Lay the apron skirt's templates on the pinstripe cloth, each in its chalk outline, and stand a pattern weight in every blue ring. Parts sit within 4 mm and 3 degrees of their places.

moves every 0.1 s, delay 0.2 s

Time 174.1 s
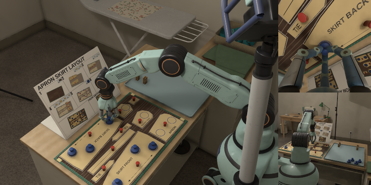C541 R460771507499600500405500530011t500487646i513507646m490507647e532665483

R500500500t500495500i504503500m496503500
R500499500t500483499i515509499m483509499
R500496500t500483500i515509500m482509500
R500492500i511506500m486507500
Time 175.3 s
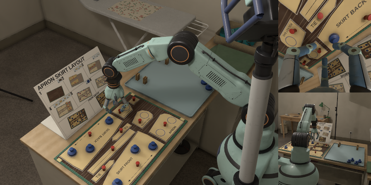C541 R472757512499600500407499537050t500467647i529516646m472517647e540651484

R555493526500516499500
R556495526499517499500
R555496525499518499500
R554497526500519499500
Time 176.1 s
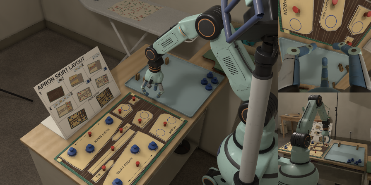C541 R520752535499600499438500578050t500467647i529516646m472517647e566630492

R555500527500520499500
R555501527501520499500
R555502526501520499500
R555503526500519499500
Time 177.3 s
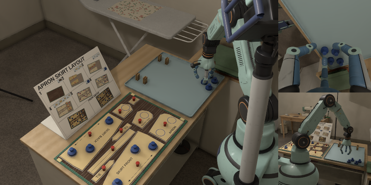C541 R590757569499600499509501600050t500467647i529516646m472517647e594628509

R516513508501501500500
R508510504
R504507502
R501504500
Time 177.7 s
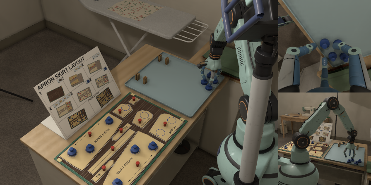C541 R599761573500600500512501599050t500467647i529516646m472517647e599633516

hold
hold
hold
hold
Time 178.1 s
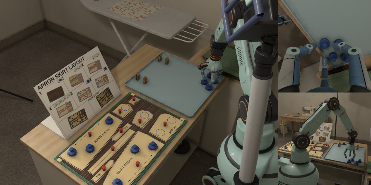C541 R600763573500600500512500599050t500467647i529516646m472517647e599634517

R500505500t500505500i496498500m504497500
R500511500
R500515500501500499500t500505500i496498500
R501515501t500505500i496498500m504498500
R501513500t500505500i496498500m504498500
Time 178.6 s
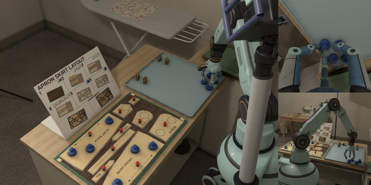C541 R600767573500600500512500599043t500471647i526515647m475514647e599635518

R500510500t500505500i496498500m504498500
R500506500t500505500i496498500m504498500
R500503500t500505500i496498500m504498500
Rt500505500i496498500m504498500
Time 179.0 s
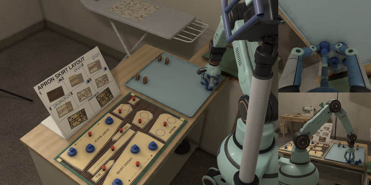C541 R600772573501600501512499599033t500477647i522513647m479512647e599638521

Rt500505500i496497500m504498500
Rt500505500i496497500m504497500
Rt500505500i496497500m504497500
Rt500505500i496498500m504497500
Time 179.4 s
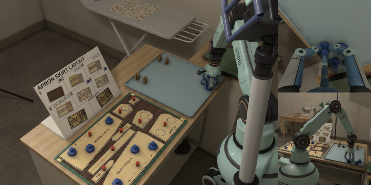C541 R600772573501600501512499599022t500483647i517510647m483510647e599639521

Rt500500499i495498500m505498500
Rt500499500i495498500m505498500
Rt500502499i499499499m502499499
R500498500t500509497i492495495m509495495
R500494500t500515493i484491489m516491489
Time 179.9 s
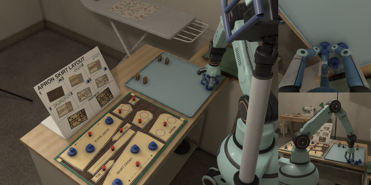C541 R600772573501600501512499599015t500485647i513508647m487507647e599639521

R500490500t500517491i479489486m520488486
R498484498i480489487
R494477497500499500500m519489487
R483475494500497500500
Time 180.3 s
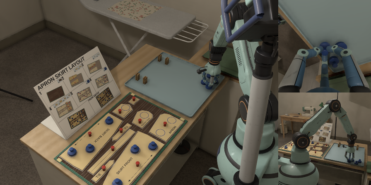C541 R600770573501600501512499599011t500487646i512507646m488507646e599637520

R468478489500495500500i481490488
R455484485500492500500
R448488483499489500500
R443491481499486500500
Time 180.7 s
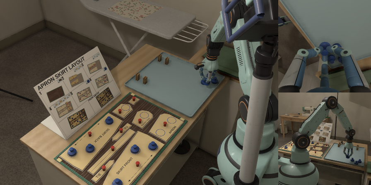C541 R593760570500600501508499600011t500488646i512507646m488507646e595631513

R443493481500485500500
R442495480500484500500
R442495480499482501500
R442496481499481501500
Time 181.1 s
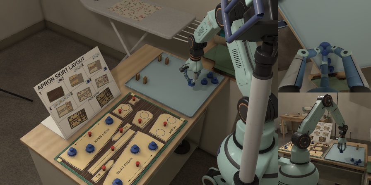C541 R569756562501600501488499599011t500488646i512507646m488507646e585628506

R443498482499482501500
R442499481499482501500
R442499480500481501500
R443500481500482501500
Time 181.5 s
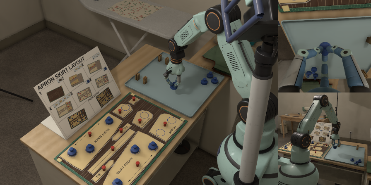C541 R543755554501600501462500592011t500488646i512507646m488507646e575630501

R441501481499482501500
R442502481499483500500
R443504481500485500500
R445505482500488501500t500516492i481491489m520490488
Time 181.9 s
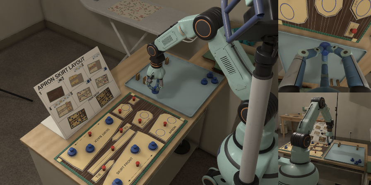C541 R517755545500600500438500578011t500488646i512507646m488507646e564635498

R450507483500490501500
R457509486500492501500
R464512489500495501500
R473515491500497501500
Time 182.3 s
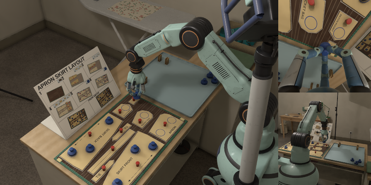C541 R493757536501600500424501565011t500488646i512508646m488508646e552645495

R485517495
R493515498
R498511500
R500505500
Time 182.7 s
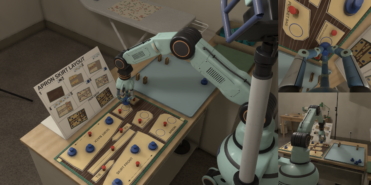C541 R481764532501600500420500560011t500489646i512508646m488508646e544654495

R500502500
hold
hold
hold
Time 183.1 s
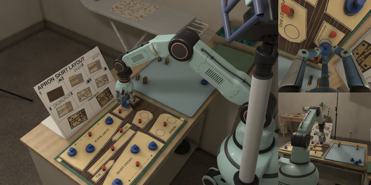C541 R480767532500600500420500560011t500489646i512508646m488508646e543656495

Rt500515491i480491488
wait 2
R501504500
R501508500
R501509499
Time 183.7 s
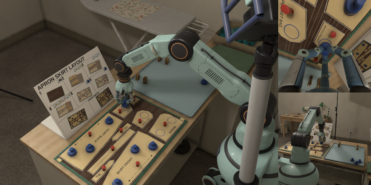C541 R480767532500600500420500560011t500489646i512508646m488508646e543656495

R501507499
R501505500
R500503500
hold
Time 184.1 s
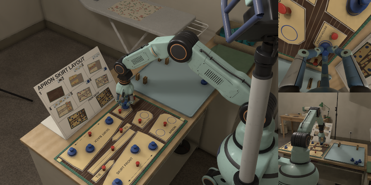C541 R481771532500600500420500560011t500489646i512508646m488508646e542657496

R500500500
Rm520490487
hold
Rt500511494i485493492m516493491
R500501500t500504499i495498498m506497498
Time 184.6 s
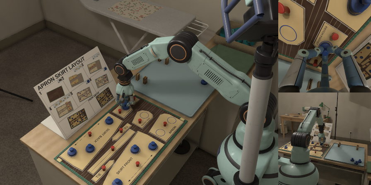C541 R481771532500600500420500560011t500489646i512509646m488508646e542658496

Rt500499500i501500500m499500500
Rt500497500i503502500m497501500
R500500500t500495500i504502500m496502500
R500499500t500481500i515508500m485508500
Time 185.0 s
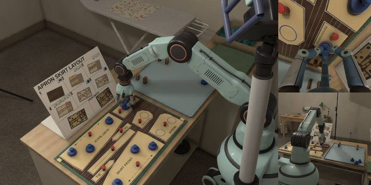C541 R481771532500600500420500560013t500488646i513509646m487509647e542658496

R500496500t500480500i515508500m484508500
R500492500t500485500i511505500m488506500
R500488500t500495500i505502500
R503480501
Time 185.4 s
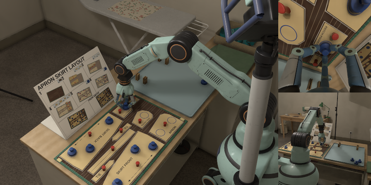C541 R481771532500600500420500560032t500477647i520513647m480513647e542657496

R508475503500502500500
R521476509500504500500
R534480515499506500500
R545485521499509500500
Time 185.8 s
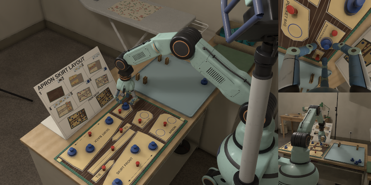C541 R482763533500600500421500561050t500467647i528517646m471517647e545652495

R551489523500511499500
R554492524500513499500
R555494525500515500500
R555496526500517500500
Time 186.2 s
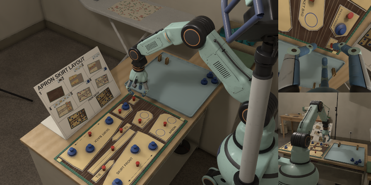C541 R501756541500600500430500571050t500467647i528517646m471517647e556641497

R555497526500518499500
R555498525500518499500
R555499526500519499500
R554500526500519499500
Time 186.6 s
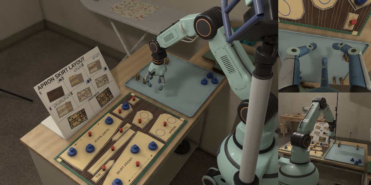C541 R522754551499600500447500585050t500467647i528517646m471517647e568634501

R554501525500518499500
R554502525500517499500
R554502526500517499500
R555504526500516499500
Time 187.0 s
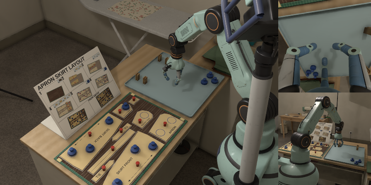C541 R550753564499600500476500597050t500467647i528517646m471517647e578632506

R553505525501514499500
R550506523501512499500
R544507521500509500500
R537509518500507500500
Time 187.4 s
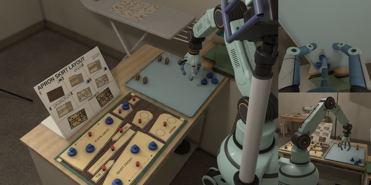C541 R574755576500600500500500600050t500467647i528517646m471517647e588633513

R531511515501505499500
R523511510501503499500
R516511507
R509510504
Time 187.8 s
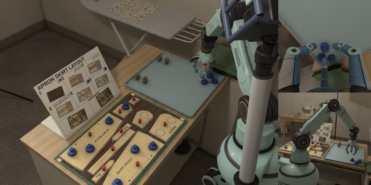C541 R589758583499600499511501599050t500467647i528517646m471517647e596637519

R504508502
hold
R500501500
hold
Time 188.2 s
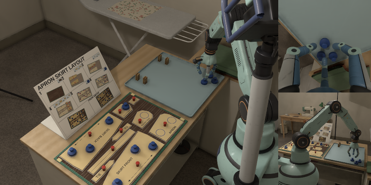C541 R596763586500600500512500599050t500467647i528517646m471517647e598640523

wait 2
R500505500t500505500i496497500m505497500
R500511499
R500515500t500505500
R500515500t500505500i496498500m505497500
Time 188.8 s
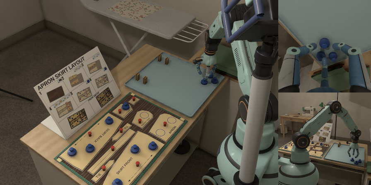C541 R596764586500600500512500599049t500468647i528516646m472517647e598641523

R500513500501500499500t500505500i496498500m505497500
R500510500t500505500i496498500m505497500
R499506500500500500500t500505500i496498500m505497500
R500503500t500505500i496498500m505497500
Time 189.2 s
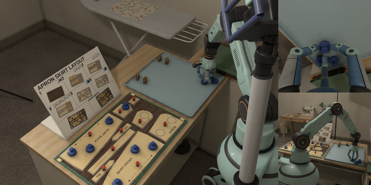C541 R596771586501600501512499599036t500475647i523513647m478513647e597644526

Rt500505500i496498500m505497500
Rt500505500i496497500m505497500
Rt500505500i496497500m505497500
Rt500505500i496497500m505497500
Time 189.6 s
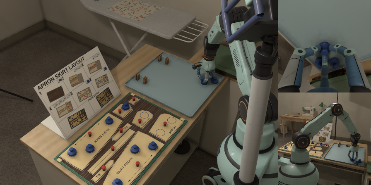C541 R596772586501600501512499599024t500481647i518511647m483510647e597645526

Rt500505500i496498500m505497499
Rt500499500i495498500m501499499
Ri498499500
R499499500t500507497i493496496m509494495
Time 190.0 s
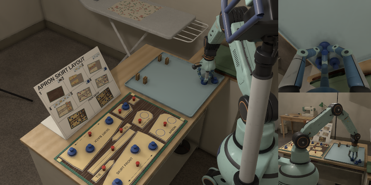C541 R596772586501600501512499599015t500485647i514508647m488507648e597645526

R500497500t500514494i486492491m517490491
R500493500t500514494i486492491m517491491
R500488499m516491491
R498481497500499500500
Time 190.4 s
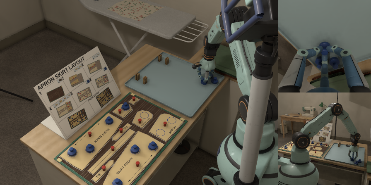C541 R596772586501600501512499599012t500486647i512507646m489507647e597645526

R495476493500498500500
R486477482500495500500i485492491m516490490
R478481470500492500500t500514493i483491490m518489488
R472485461500488500500t500516491i482490488m520488486
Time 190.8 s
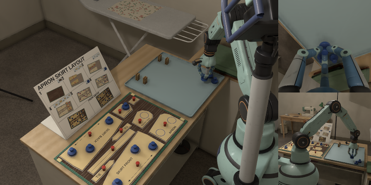C541 R594763583501600501510499600011t500487647i512507646m489507647e597640522

R467489455499484500500i481489488m521487486
R465492453499481500500
R465494452499479500500
R465495451499476500500
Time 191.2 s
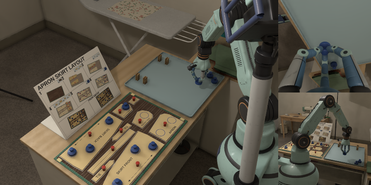C541 R581757566501600501490499599011t500487646i512507646m489507647e591630510

R466496452499476500500
R465497452499475500500
R466498453498474501500
R465499452498474501500
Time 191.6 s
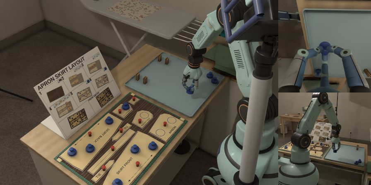C541 R566755544501600502455499590011t500487646i512507646m489507647e585623497

R465499451499475500500
R465500452499476500500
R465501453499477501500
R465503454499479501500
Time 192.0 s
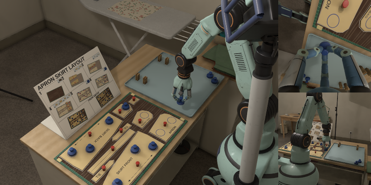C541 R550755523501600501425500566011t500487646i512507646m489507647e581619487

R466504455499482500500
R468506457499485500500
R471508462499488501500i481490488
R476511469499492501500
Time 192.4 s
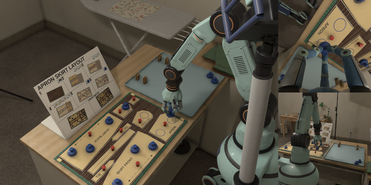C541 R537756505501600501410500543011t500487646i512507646m489507647e575619479

R481514475499495501500
R487516484499497501500
R493516492
R497513497
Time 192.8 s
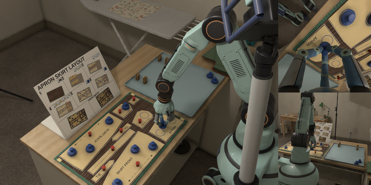C541 R526762489500600500405500530011t500487646i512507646m489507647e567622475

R499508500
R501503500
hold
R500500500
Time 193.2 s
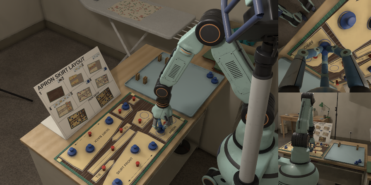C541 R524767488500600500404500529011t500487646i512507646m489507647e562626476

hold
Ri481491488m521487485
hold
hold
R500503500
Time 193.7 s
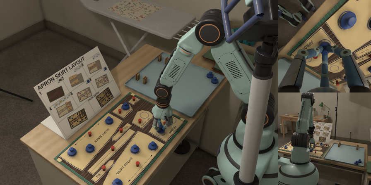C541 R524767488500600500404500530011t500487646i512507646m489507647e561626476

R500508501
R500509501
R500507501
R500504500
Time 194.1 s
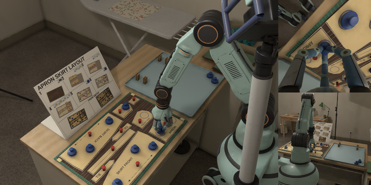C541 R525769488500600500404500530011t500487646i512507646m489507647e560627477

R500503500
hold
hold
hold
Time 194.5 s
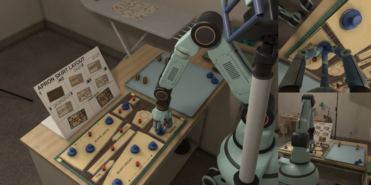C541 R524771489500600500404500529011t500487646i512507646m489507646e558628478

hold
R500501500t500508496i490495495m511493494
Rt500499500i499500500m501500500
Rt500498500i502501500m498501500
R500500500t500496500i503502500m496502500
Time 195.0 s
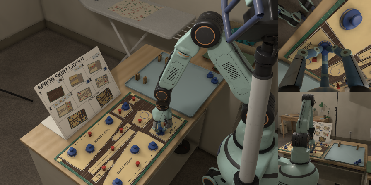C541 R524771489500600500404500530011t500487646i513507646m489507646e558629478

R500499500t500490500i509505500m490506500
R500496500t500481499i517510499m481510499
R500493500t500485500i513507500m485508500
R501489500m491505500
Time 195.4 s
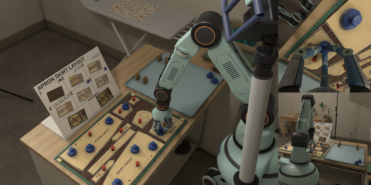C541 R524771489500600500404500530020t500482647i516509646m485509647e558628478

R501482500500501500500
R503476503
R512476514500504500500
R523479525500507499500
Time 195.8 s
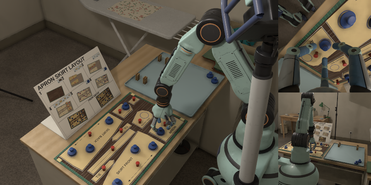C541 R525764489499600500405499530050t500467647i528516646m472517646e562625476

R531484534500510499500
R535488539500513500500
R538492542500516500500
R539494543500518499500
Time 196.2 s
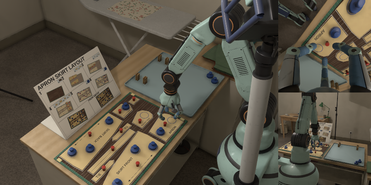C541 R536756501500600500409500542050t500467647i529516646m472517646e573619477

R539495544500519499500
R538497545501521499500
R539498545501522499500
R538499544501523499500
